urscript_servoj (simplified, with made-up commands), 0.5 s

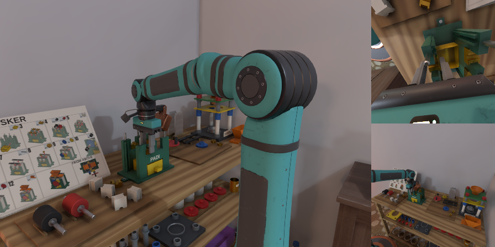R joints 13 -5 107 0 78 74, 590 -121 118, 0 0 -100, 100 5 0, 33. Base. Camera -149 453 464, 66 -70 -26, -73 -69 0
servoj([0.2232, -0.0852, 1.8701, -0.0044, 1.3532, 1.2961])
rq_move(178)
set_base([0.000, 0.000, 0.0000])

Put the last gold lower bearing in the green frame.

servoj([0.2230, -0.0928, 1.7739, -0.0043, 1.4568, 1.2959])
set_base([0.000, 0.000, 0.0002])
